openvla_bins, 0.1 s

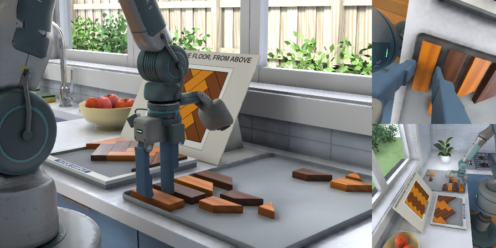R -42 127 1122, 1 98 21, 75 -14 65, 41. Base. Camera 379, -1 -98 -20

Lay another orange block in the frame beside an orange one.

128 130 128 128 128 128 115 128 128 128
